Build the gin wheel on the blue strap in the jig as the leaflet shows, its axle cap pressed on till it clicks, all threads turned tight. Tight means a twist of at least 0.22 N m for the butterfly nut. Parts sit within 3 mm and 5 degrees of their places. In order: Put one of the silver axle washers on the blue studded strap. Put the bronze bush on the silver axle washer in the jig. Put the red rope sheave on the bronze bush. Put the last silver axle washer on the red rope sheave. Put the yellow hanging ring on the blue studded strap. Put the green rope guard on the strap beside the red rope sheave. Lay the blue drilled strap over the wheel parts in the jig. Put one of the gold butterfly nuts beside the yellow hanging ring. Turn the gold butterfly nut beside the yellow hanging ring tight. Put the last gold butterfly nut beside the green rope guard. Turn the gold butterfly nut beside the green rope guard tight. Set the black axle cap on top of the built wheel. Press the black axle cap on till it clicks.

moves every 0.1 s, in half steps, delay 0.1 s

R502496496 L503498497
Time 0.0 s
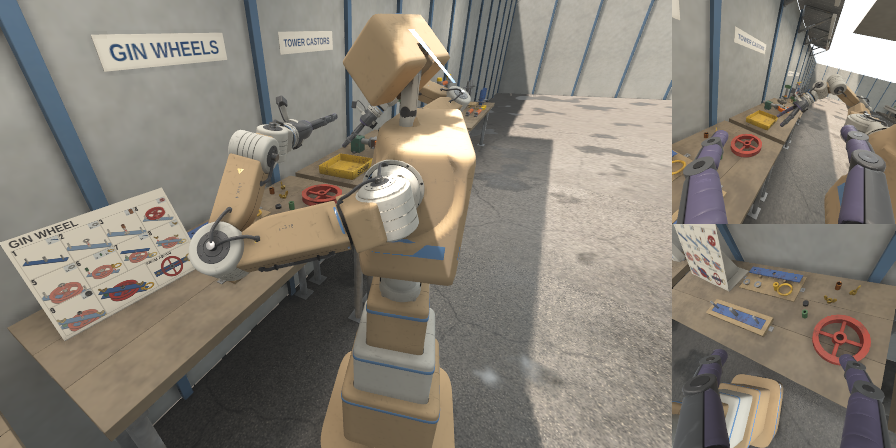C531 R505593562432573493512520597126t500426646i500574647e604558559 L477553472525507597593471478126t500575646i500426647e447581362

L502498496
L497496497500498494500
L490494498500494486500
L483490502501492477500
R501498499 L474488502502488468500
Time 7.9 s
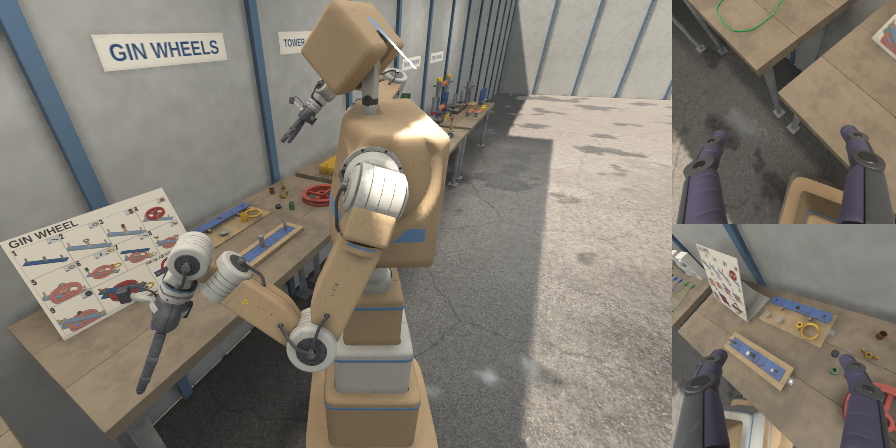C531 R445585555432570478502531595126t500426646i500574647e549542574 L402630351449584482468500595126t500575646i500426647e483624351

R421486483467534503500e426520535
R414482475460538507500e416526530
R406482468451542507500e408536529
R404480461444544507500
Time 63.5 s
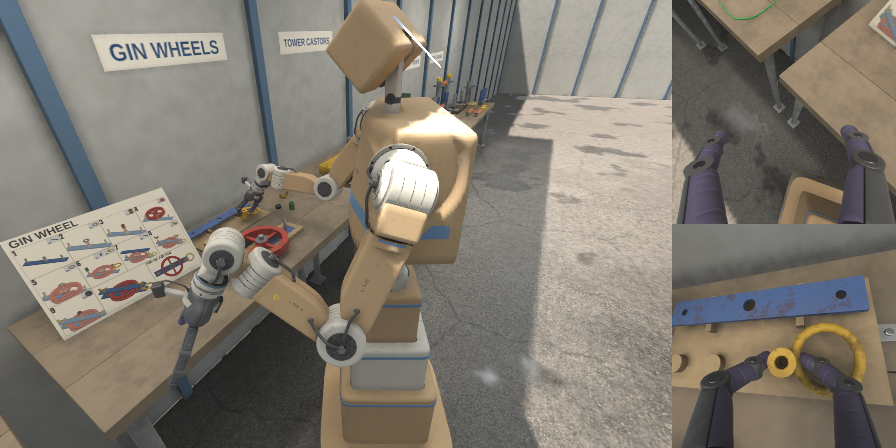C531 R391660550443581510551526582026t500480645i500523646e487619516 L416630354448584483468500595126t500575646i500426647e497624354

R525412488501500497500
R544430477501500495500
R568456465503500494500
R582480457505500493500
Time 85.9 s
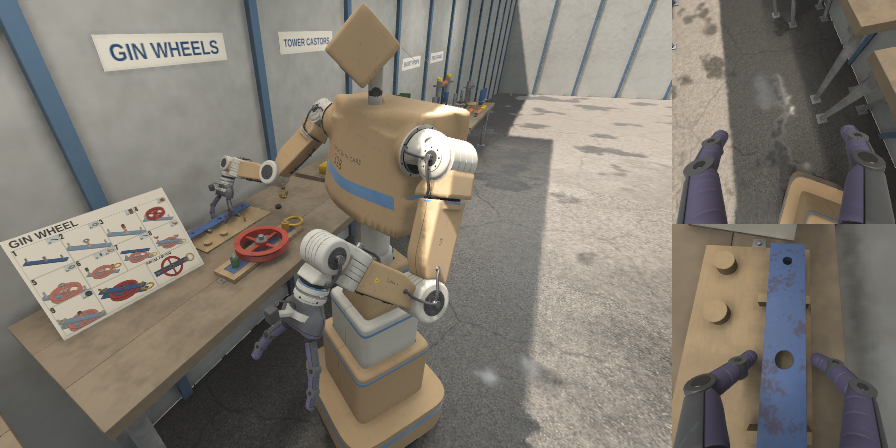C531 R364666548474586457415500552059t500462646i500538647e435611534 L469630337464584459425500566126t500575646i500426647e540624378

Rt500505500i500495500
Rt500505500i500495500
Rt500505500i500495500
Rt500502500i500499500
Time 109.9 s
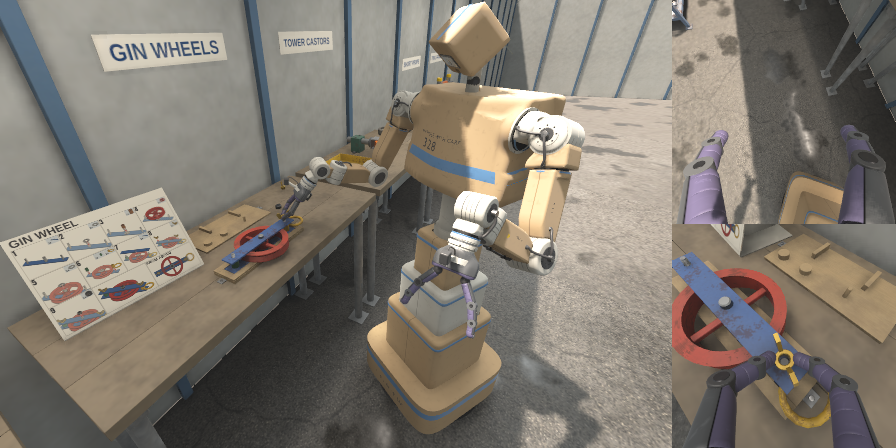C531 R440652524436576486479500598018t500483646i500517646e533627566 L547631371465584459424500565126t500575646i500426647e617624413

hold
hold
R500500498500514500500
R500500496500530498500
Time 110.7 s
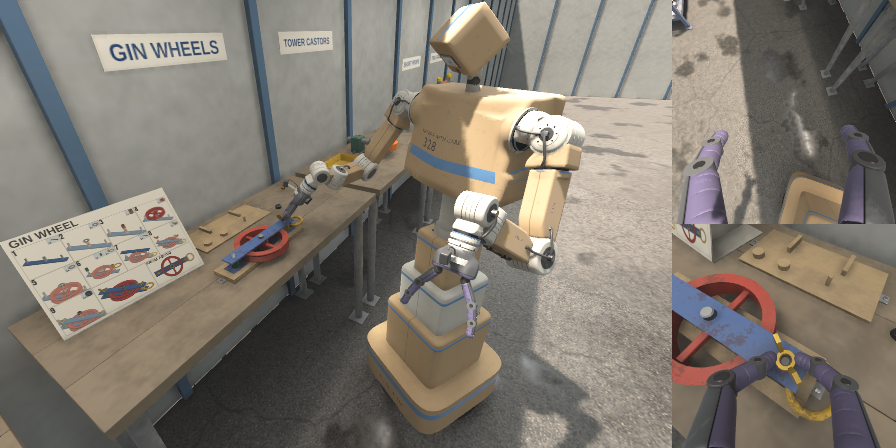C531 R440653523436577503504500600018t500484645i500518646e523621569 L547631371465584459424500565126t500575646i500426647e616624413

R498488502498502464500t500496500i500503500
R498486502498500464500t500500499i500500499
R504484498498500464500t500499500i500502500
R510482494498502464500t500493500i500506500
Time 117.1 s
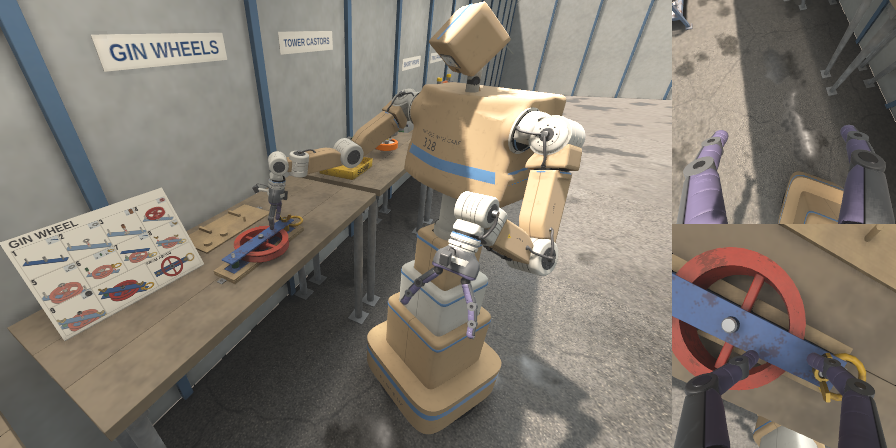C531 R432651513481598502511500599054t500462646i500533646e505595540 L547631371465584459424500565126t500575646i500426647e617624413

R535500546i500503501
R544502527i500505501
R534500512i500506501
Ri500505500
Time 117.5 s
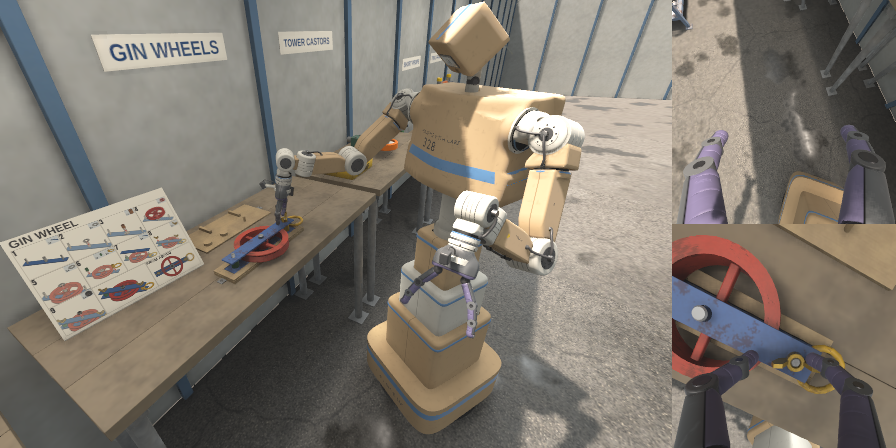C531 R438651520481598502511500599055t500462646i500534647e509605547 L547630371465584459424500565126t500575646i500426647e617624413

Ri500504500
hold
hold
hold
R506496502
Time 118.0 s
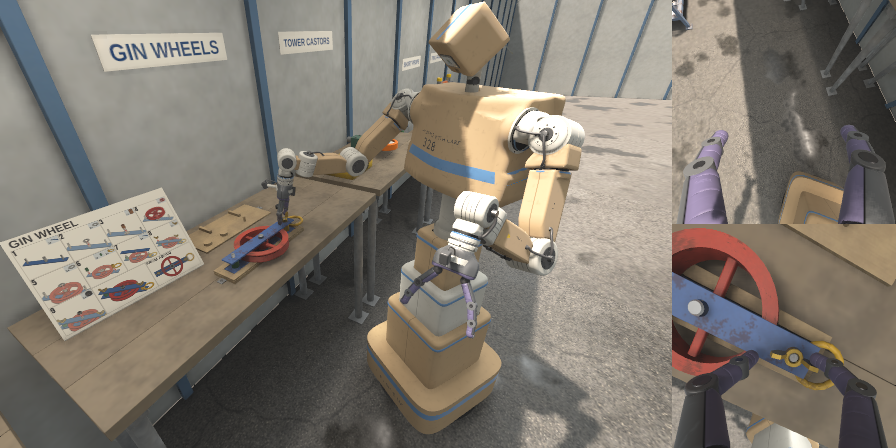C531 R439651521481598502511500599059t500462646i500538647e510607548 L547631371465584459424500565126t500575646i500426647e617624413

hold
Ri500500499
hold
hold
R502496502498516500500t500502500i500497500
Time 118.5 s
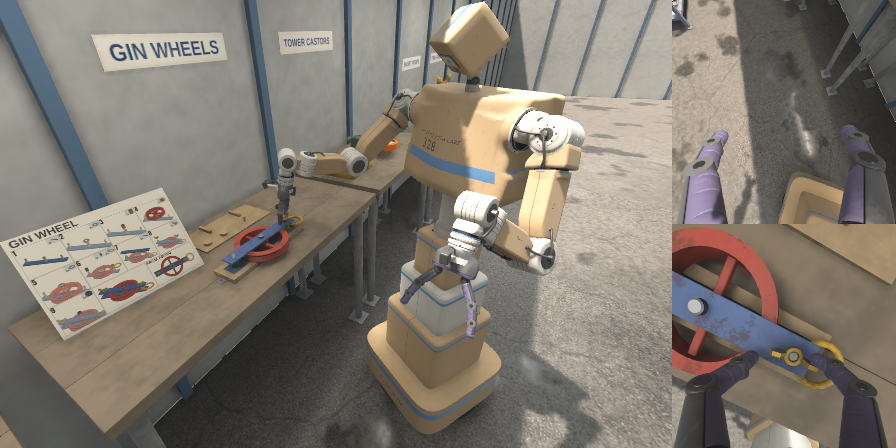C531 R439651521481598502511500599059t500462646i500538646e511607548 L547631371465584459424500565126t500575646i500426647e617624413

R500496502494532502500t500507499i500490499
R500496504492538502500t500512498i500482497
R502496506492538502500t500512498i500481497
R504494508492538500500t500514497i500478495
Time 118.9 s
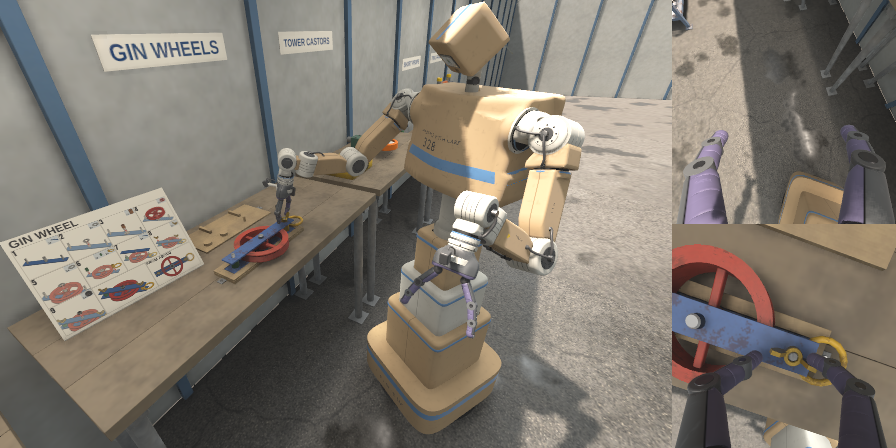C531 R439651521481598502528504596046t500469645i500532646e510607548 L547630371465584459424500565126t500575646i500426647e617624413

R504494508492540500500t500511498
R504494506494540500500t500511498i500482495
R506496506494538500500t500493503i500508504
R508498506492540502500t500492504i500513506
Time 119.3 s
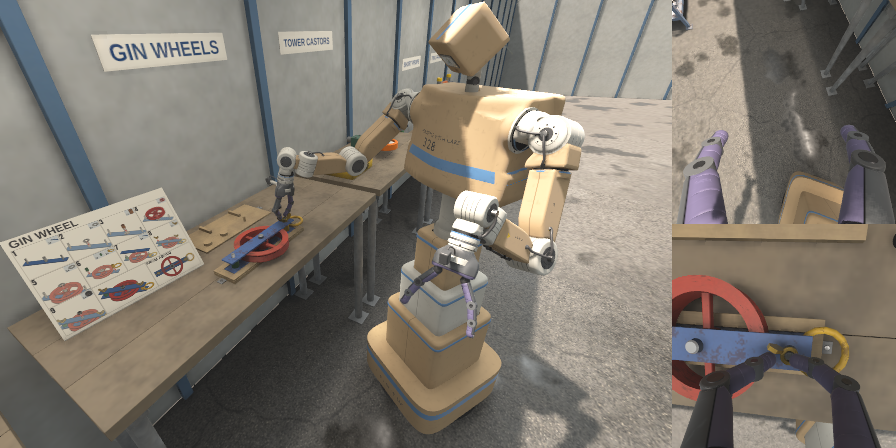C531 R439651523481598502553509585011t500484642i500512642e510606548 L547630371465584459424500565126t500575646i500426647e617624413

R510500508492540502500i500517506
R510502506492546500500i500518505
R506498504490554500500i500514503
R502496502490558502500i500502500
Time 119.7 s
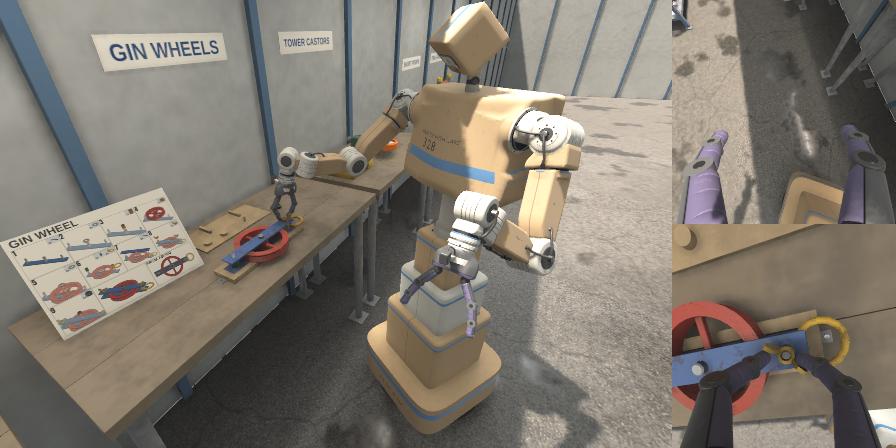C531 R440651524481598502575513565032t500476646i500525647e510606548 L547630371465584459424500565126t500575646i500426647e617624413

R502496502490558502500i500497499
R502496502490558500500t500502499i500495498
R502496502488558500500t500505498i500490497
R502496502488556502500t500508498i500485496e492474472
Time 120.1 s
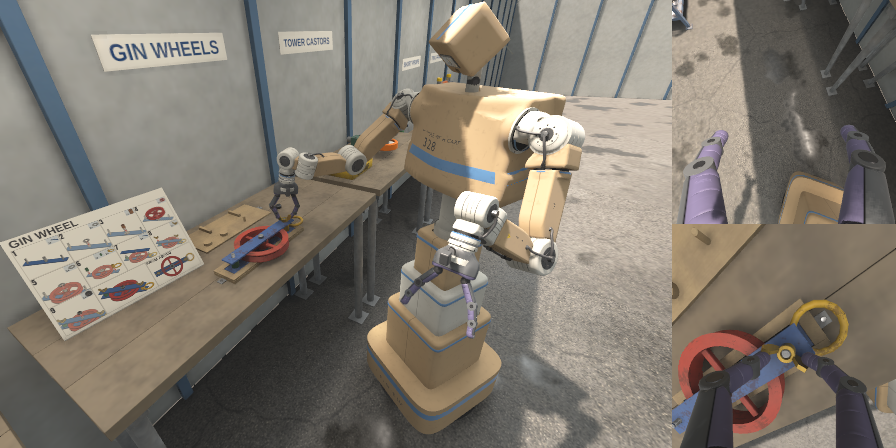C531 R440651523481598502594517528036t500476646i500528648e509604546 L547631371465584459424500565126t500575646i500426647e617624413

R502496502490558502500t500512496i500480494
R504496502490558502500t500514496i500478493e490464462
R504496500490558502500t500511496i500483494
R504494500490558500500t500507498i500487496
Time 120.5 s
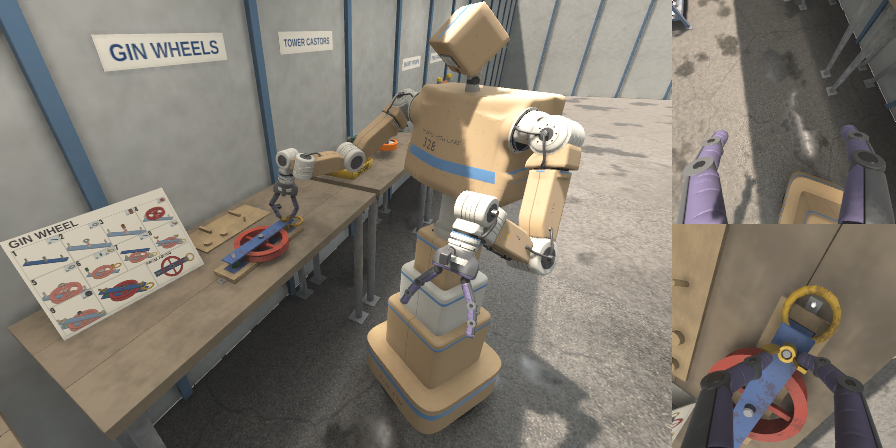C531 R440651524481598502597519487028t500479645i500523646e507599541 L547631371465584459424500565126t500575646i500426647e617624413

R504496502500498500500t500504499i500491498
hold
hold
Ri500493498
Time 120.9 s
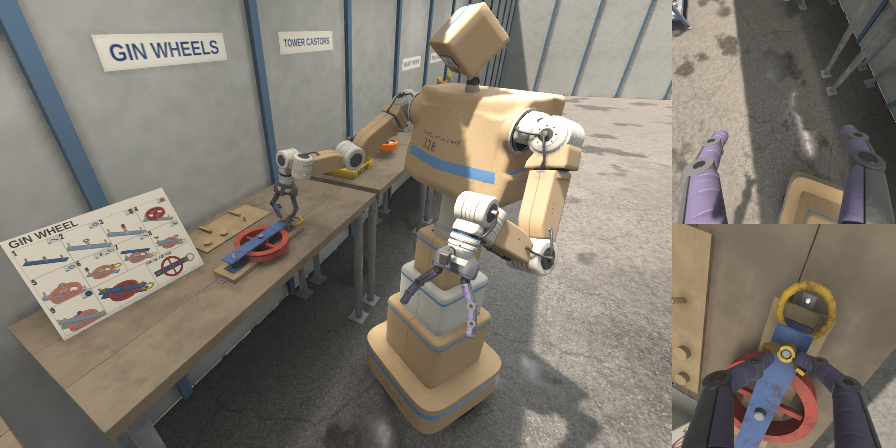C531 R440651524481598502596519479022t500481645i500520646e507598539 L547631371465584459424500565126t500575646i500426647e617624413

hold
R502496502500500500500t500502499i500494498
R502494502504482500500t500500499i500496499
R504492502508456500500t500495500i500503500
R504492504508456500500t500489501i500509501
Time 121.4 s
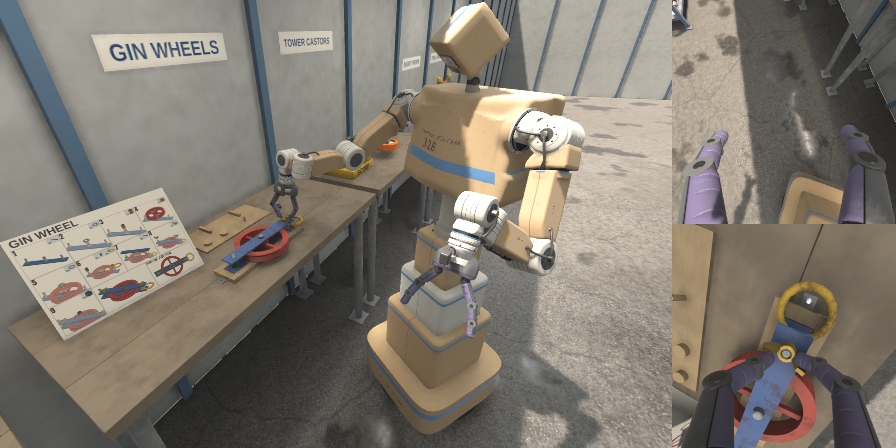C531 R440651524481598502597519482021t500482645i500519646e507598539 L547631371465584459424500565126t500575646i500426647e617624413

R504496502504476500500t500489501i500511501
Rt500493501
R504496502
Re500502502 Lt500498500i500502500
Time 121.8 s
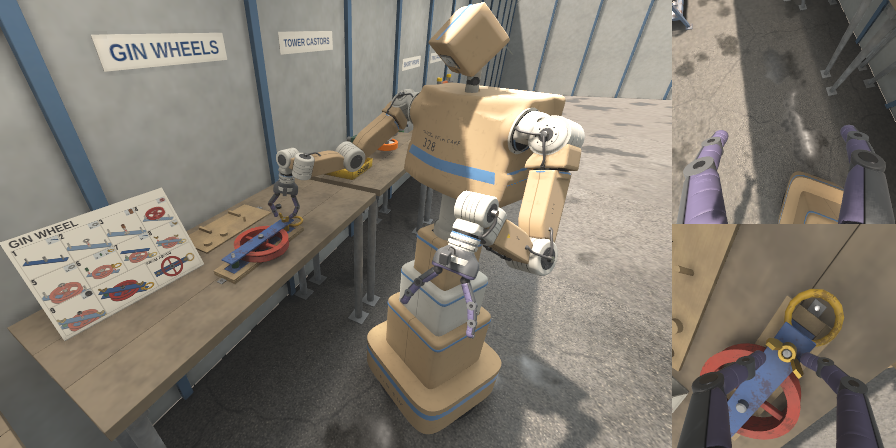C531 R440651524480598502598519503041t500470646i500528646e507599541 L547631371465584459424500565126t500575646i500426647e617624413

R504480504 L498502484500506502500t500488500i500512500
R504458504500500500500 L493508458498512502500t500488500i500512500
R502454502500484502500 L483516422496520504500t500490500i500511500
R502468502500464502500 L479522392494528506500t500493500i500511500
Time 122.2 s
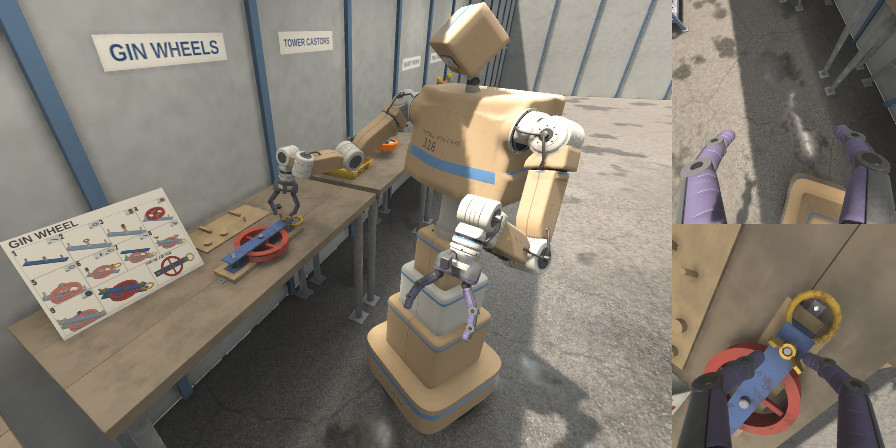C531 R440647524480598502598520503043t500469646i500529646e506599543 L546632367462584460427500568111t500564646i500436647e614625416

R504484504500450502500 L477530380494534506500t500495500i500511500
R502486504502446502500 L477532380494538506500t500495500i500511500
R502488502506446506500 L477528394494536506500t500494500i500511500
R500488498510450512500 L481520420494526506500t500493500i500511500
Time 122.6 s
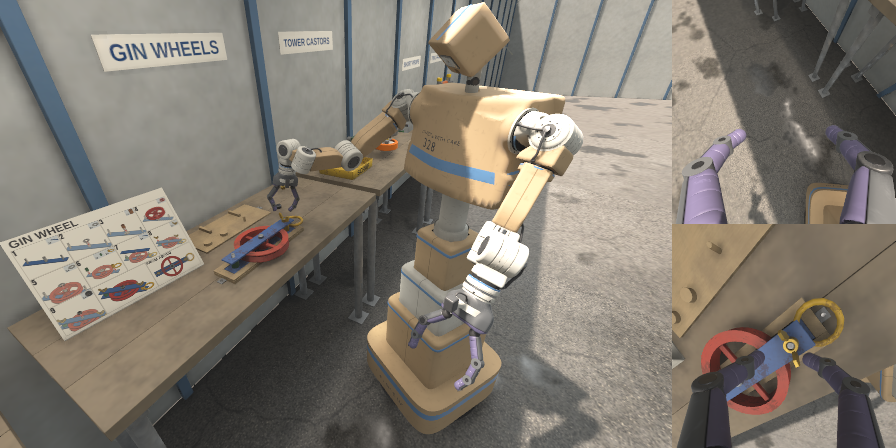C531 R439643524479598496592521533043t500469646i500529646e505601548 L541638344451581468445499583091t500556646i500449647e594617419

R500492498516452516500 L491508450496516504500t500492500i500511500
R496492500518452520500 Lt500492500i500512500
R494494500518452520500 Lt500492500i500512500
R494496500518452520500 Lt500492500i500511500
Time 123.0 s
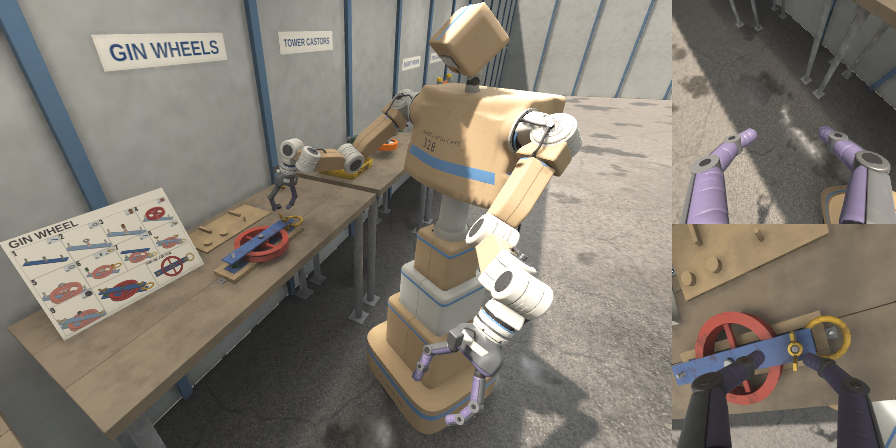C531 R438642523470595497572524565043t500469646i500529646e508605551 L538641332445579474457499590068t500547646i500462647e589609412

R496496500520452520500 Lt500493500i500506500
R498496500520452520500 Lt500489500i500504500
R504494504518456518500 Lt500488500
R512492508514464514500 Lt500495499i500509498
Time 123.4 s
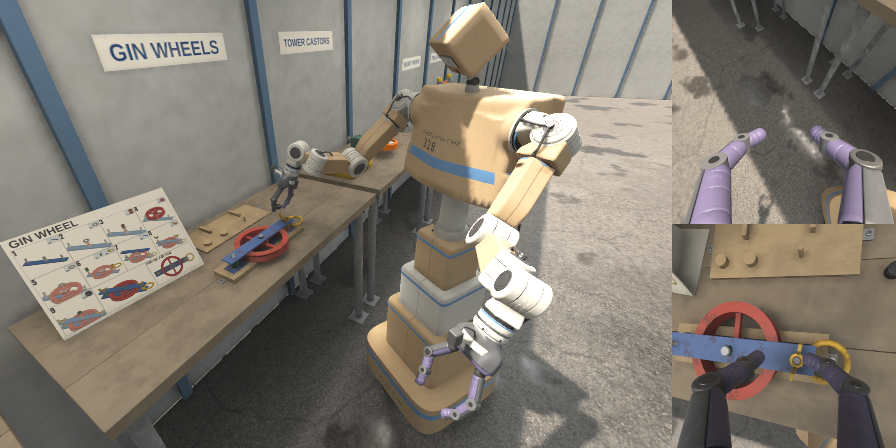C531 R437641523458591498542522588043t500469646i500529646e511610554 L537641332445579474457500590048t500537647i500472647e589609412

R530490518514466512500 Li500501500
R550488531516464510500 Lt500498500
R570486541518458510500
R579484545520456510500 Li500498500
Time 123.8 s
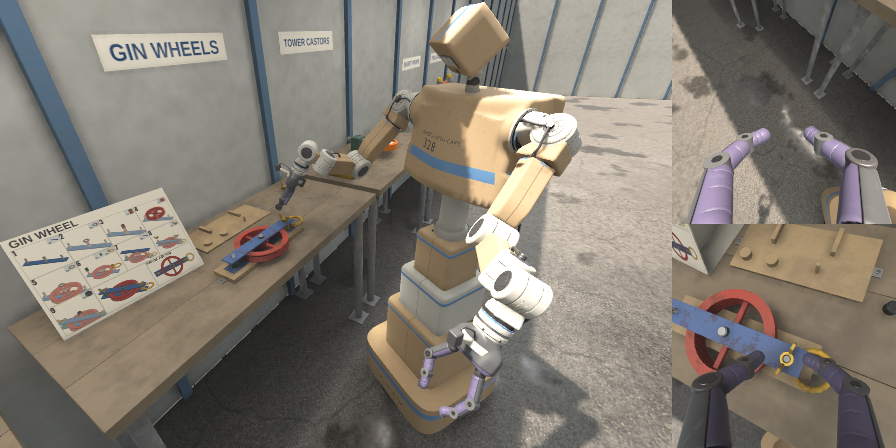C531 R442640526451587495515514598043t500469646i500529646e515616564 L537641332445579474456500590039t500531646i500475647e589609412

R574484541518460508500
R556488531514468506500
R532492518508482504500e522510524 L500498500
R514496508
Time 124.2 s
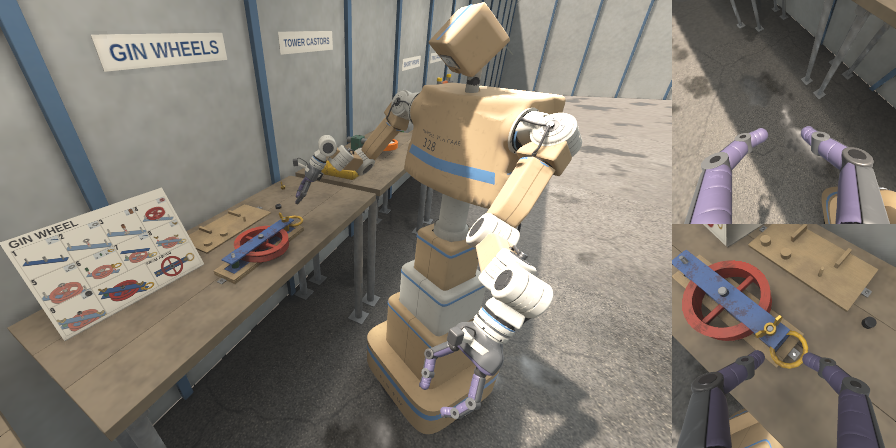C531 R455637533446584491487502599043t500469646i500529646e521619581 L538640333445579473456500590038t500528646i500473647e589609412

hold
R502498500500500498500
hold
hold
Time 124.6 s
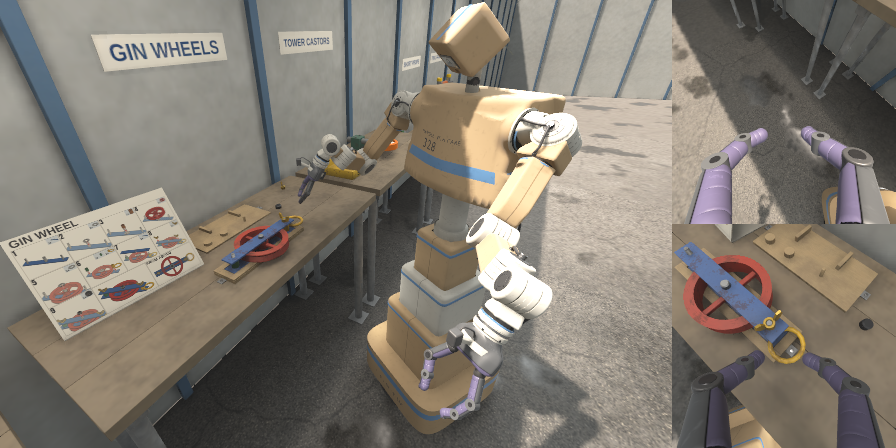C531 R457637534446584491484500599043t500469646i500529646e523620582 L537641332445579473456500590038t500528646i500473647e589609412

hold
hold
R502498502
R500498502 L504494504
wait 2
R502498502
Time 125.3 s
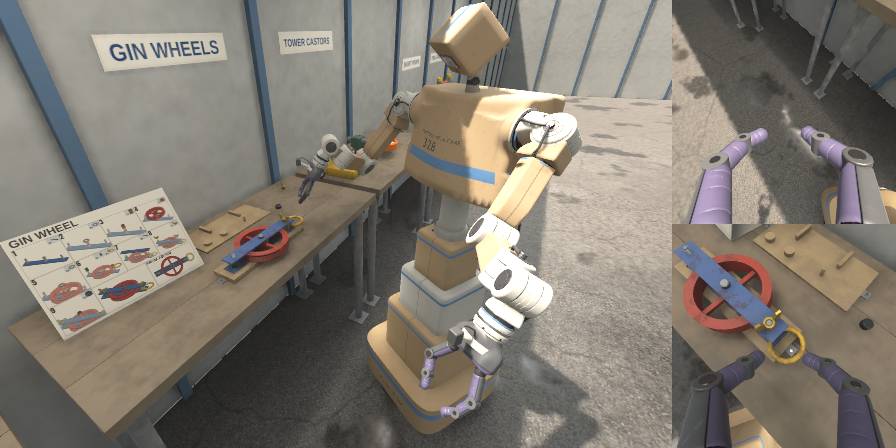C531 R457637534447584491484500599043t500469646i500529646e523620582 L538640333445579473456500590038t500528646i500473647e589609412

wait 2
B501500496
B501500490
B502500484
B503499478
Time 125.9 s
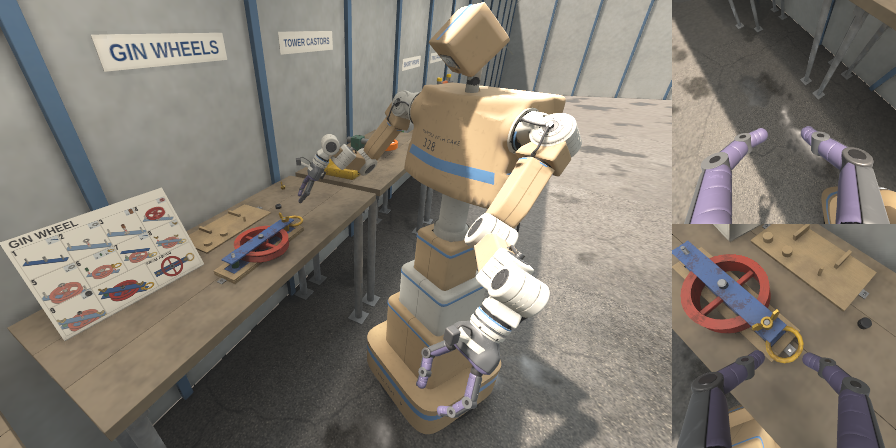C531 R457637536446584492485500599043t500469646i500529646e523620582 L535640333444579474458500591038t500528646i500473647e587609412

B505499471
B506499464
B506499459
B507499455
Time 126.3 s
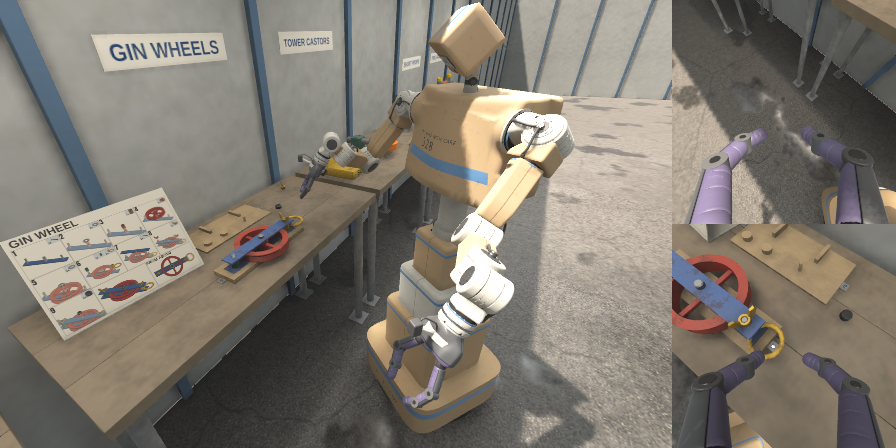C531 R458637547446584496493500600043t500469646i500529646e528620588 L520640339442579479465500594038t500528646i500473647e578609413

B508499449
B509498442
B509498438
B510498432
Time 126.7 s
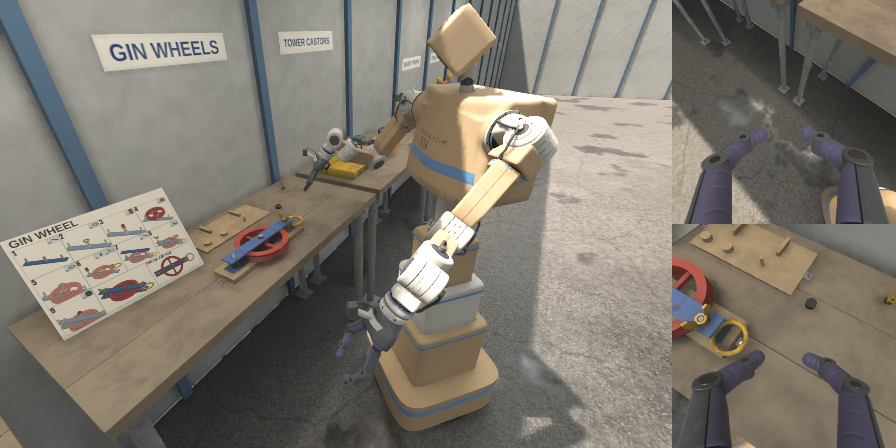C531 R461637566446584504507500600043t500469646i500529646e537620597 L494640351440579487478500598038t500528646i500473647e562609416

B511498429
B511498426
B512498421
B512497420
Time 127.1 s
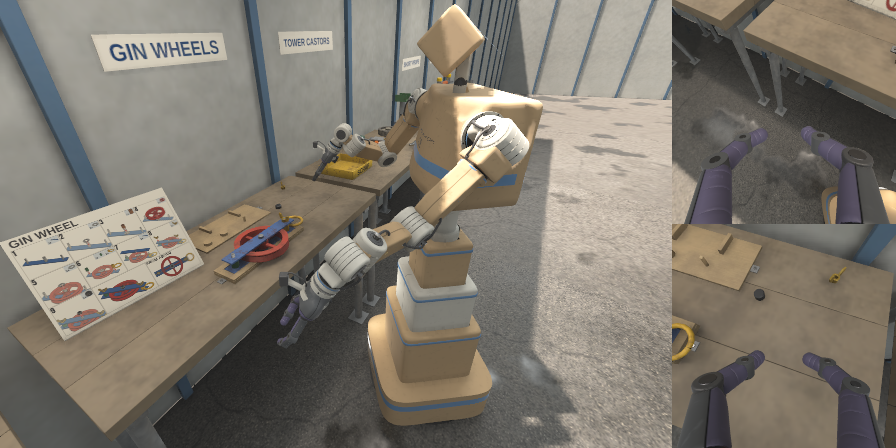C531 R471637592448584515527500596043t500469646i500529646e551620607 L459640375439579499499500600038t500528646i500473647e539609425

B513497416
B513497413
B513497412
B514497410
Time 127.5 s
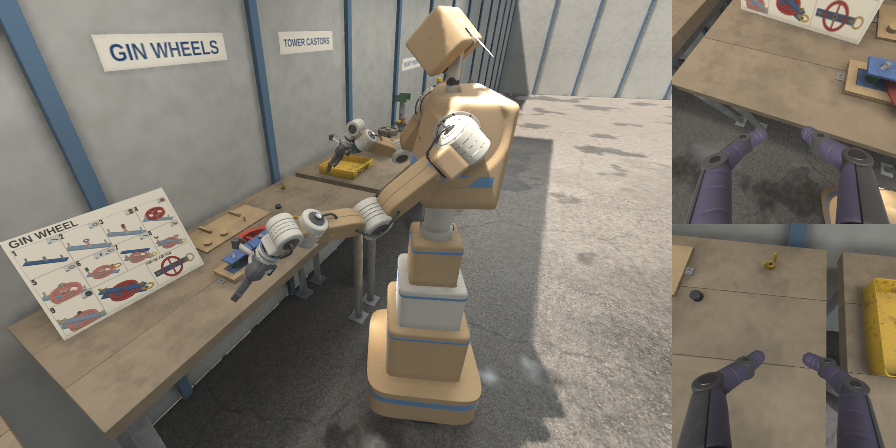C531 R489637619453584526549500587043t500469646i500529646e571620614 L427640411440579514522500598038t500528646i500473647e516609441

B514497411
B514497409
B513497411
B513497411
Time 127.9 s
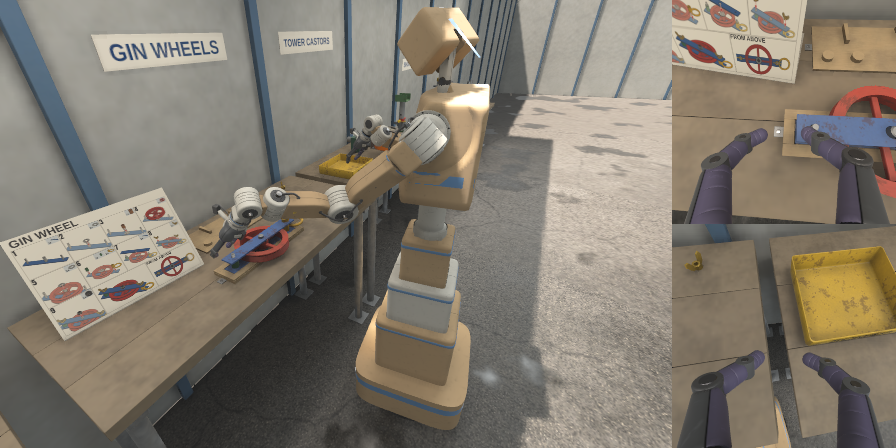C531 R515637643461584538570500572043t500469646i500529646e593620618 L401640458446579529547500589038t500528646i500473647e496609464

B513497410
B513497412
B513497414
B513498418
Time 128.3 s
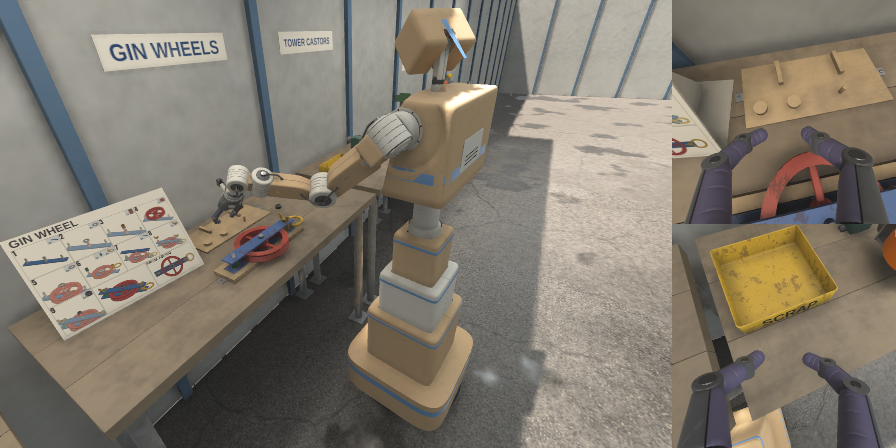C531 R547637659472584546586500552043t500469646i500529646e616620615 L390640509455579542568500574038t500528646i500473647e482609491

B512498418
B512498421
B511497425
B511498431
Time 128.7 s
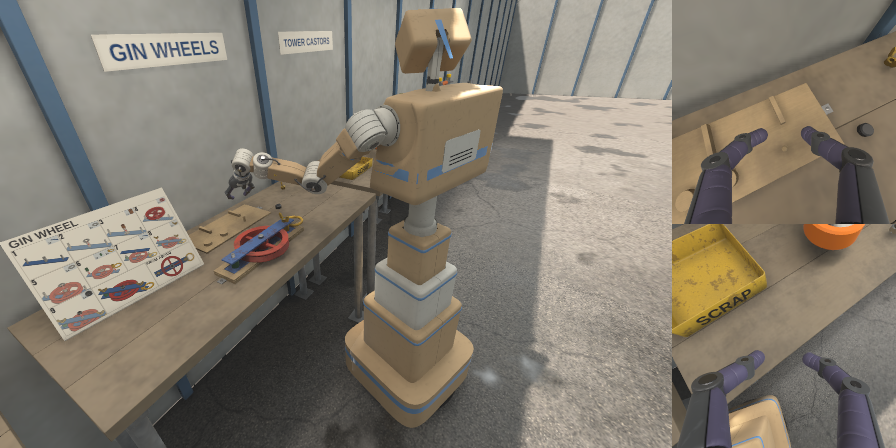C531 R578637666483584552595500530043t500469646i500529646e635620607 L390640557466579551583500556038t500528646i500473647e476609518

B510498434
B509498439
B508498443
B508499448
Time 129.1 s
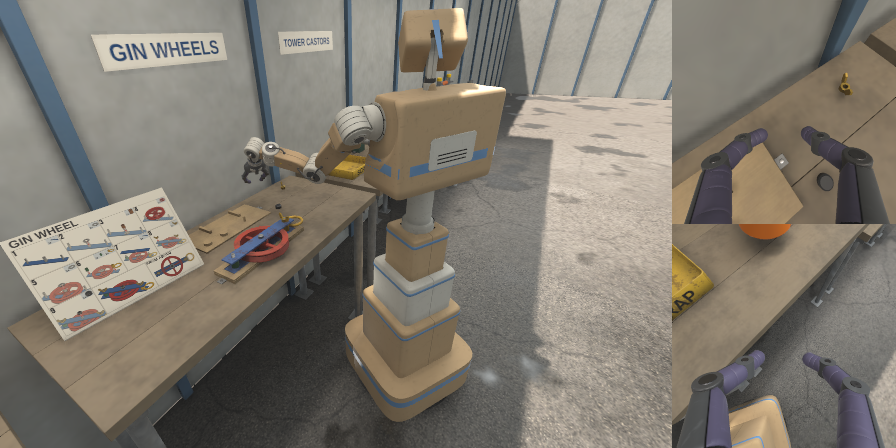C531 R604637667493584554599500512043t500469646i500529646e649620598 L399640595476579556592500540038t500528646i500473647e476609540

B507499455
B506499460
B505499466
B504499472
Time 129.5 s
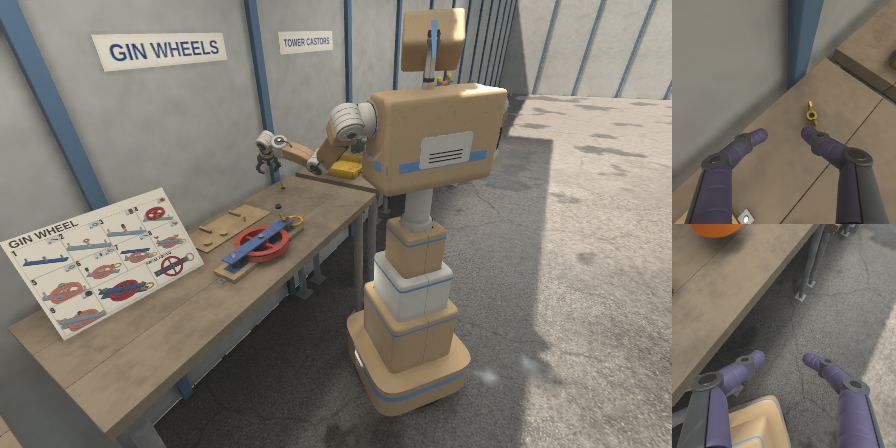C531 R622637664501584554600500498043t500469646i500529646e657620590 L410640620484579559596500527038t500528646i500473647e478609556

B503499478
B503500484
B502500491
hold
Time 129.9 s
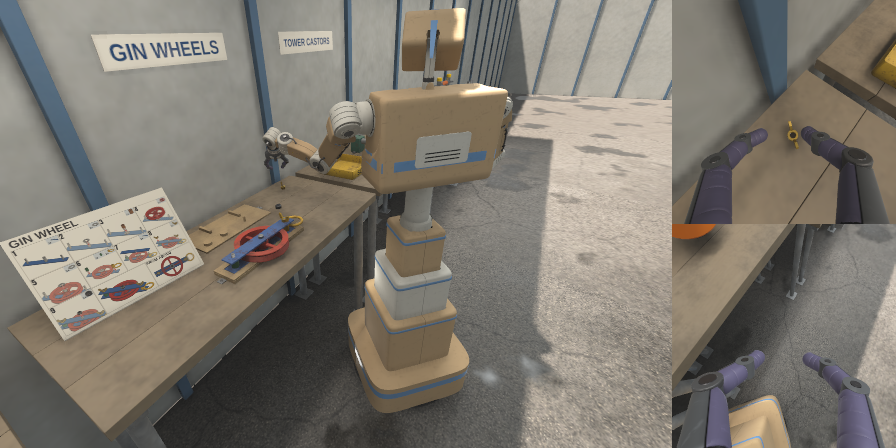C531 R632637662504584554600500492043t500469646i500529646e661620586 L416640633488579560598500520038t500528646i500473647e480609563

hold
hold
hold
hold
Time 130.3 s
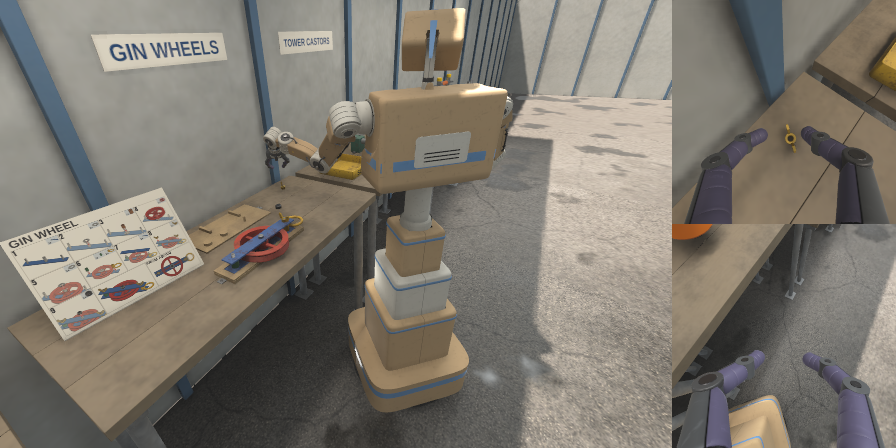C531 R632637661505584554600500491043t500469646i500529646e662620585 L417640634488579560598500520038t500528646i500473647e481609564

E504500
E520498
E548496
E581493
E612491
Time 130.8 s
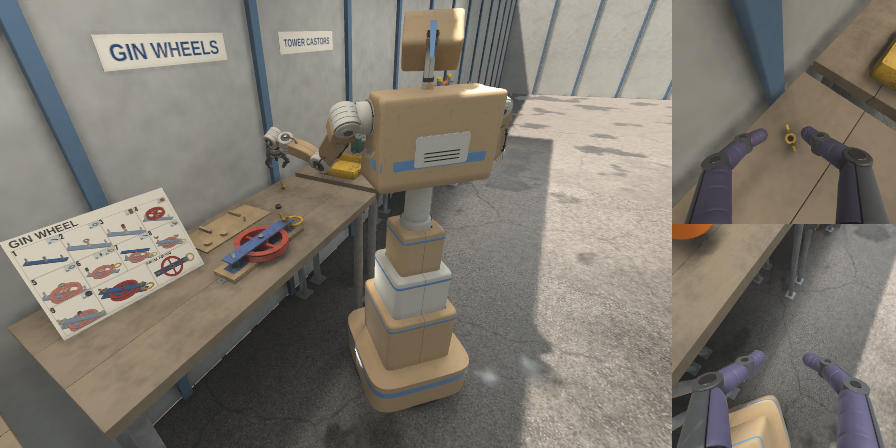C531 R632637662505584554600500491043t500469646i500529646e662620586 L417640634488579560598500520038t500528646i500473647e481609564

E638489
E655487
E662487
E660487
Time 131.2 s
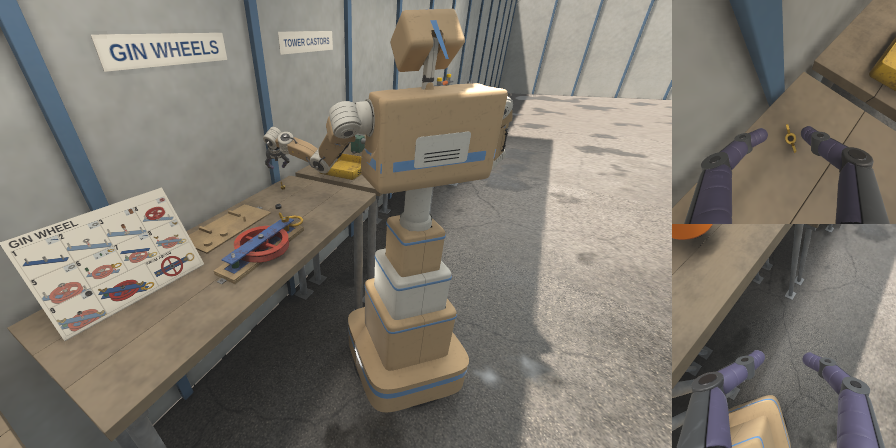C531 R632637662505584554600500491043t500469646i500529646e662620586 L417640634488579560598500520038t500528646i500473647e481609564

E649488
E626490
E596492
E560495
